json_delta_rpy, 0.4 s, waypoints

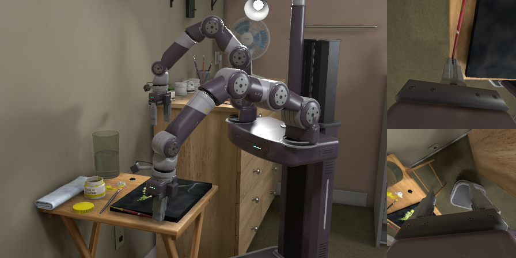R 357 -359 868, 1 0 -100, -87 -49 -1, 81. L 599 224 721, 8 -11 -99, -82 -57 -1, 2. Camera 1033 1349 1278, -43 -87 -24, -90 44 0

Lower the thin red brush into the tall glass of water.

{"right": {"position": {"x": -0.2, "y": -0.2, "z": -0.1}}, "left": {"position": {"x": 4.6, "y": -84.5, "z": 77.4}, "rotation": {"roll": 14.8, "pitch": -7.1, "yaw": -20.5}, "grip": 0.00}}
